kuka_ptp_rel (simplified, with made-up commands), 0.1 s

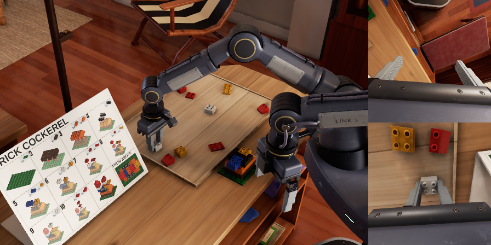R joints 21 54 -11 59 -10 58 40, 564 -462 27, 0 0 -100, 88 47 0, 31. L joints -35 29 -6 87 -15 75 35, 444 40 268, 0 0 -100, 0 100 0, 110. Torso joints 512. Base. Camera 929 653 1084, -30 -71 -64, -92 38 1

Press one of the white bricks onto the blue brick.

R: PTP_REL {A1 -0.38, A2 -0.92, A3 -0.09, A4 0.79, A5 -0.05, A6 0.20, A7 0.17}
R: GRIP(0.2)
